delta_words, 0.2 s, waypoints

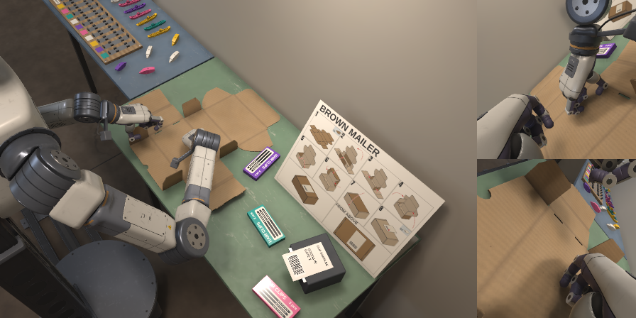R -139 1148 848, 14 98 12, -57 -2 82, 28, tips 16 17 106, 16 76 107, 6 44 74, -10 40 66, -21 39 59. L -284 1046 854, 19 98 9, -90 21 -38, 27, tips 16 -17 106, 16 -77 107, 6 -43 74, -10 -40 66, -21 -39 59. Base. Camera 1927, 0 81 59, 100 0 0

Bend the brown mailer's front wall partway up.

R left 3 down 16 near 7 tipnear 2 open 2t501499501i500504504m500500500r500500501l500500500 L right 1 down 1 away 1 tipaway 0 close 1t500500500i500500500m500500500r500500500l500500500 B500500500
